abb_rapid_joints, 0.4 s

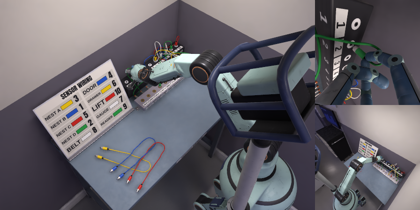R joints -6 40 90 -121 19 135, 738 14 137, 79 -19 -58, 56 -15 82, 14, tips 0 28 102, 8 -1 142, -7 -1 142. Torso joints 287. Base. Camera -89 673 1240, 41 -43 -80, -72 -70 0
MoveAbsJ [-6.3,40.2,89.7,-121.3,19.3,134.7], vmax, fine, tool0;
g_MoveTo 13.7;
Set_thumb [0.0,28.5,102.2];
Set_index [8.4,-0.8,141.7];
Set_middle [-7.5,-1.1,141.6];
Set_torso [286.8];
Set_base [0.0,0.0,0.0];

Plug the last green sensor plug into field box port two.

MoveAbsJ [-6.2,40.7,90.1,-124.5,19.7,138.2], vmax, fine, tool0;
g_MoveTo 12.0;
Set_thumb [0.0,28.4,102.2];
Set_index [-6.0,-1.5,134.3];
Set_middle [7.5,-2.8,133.2];
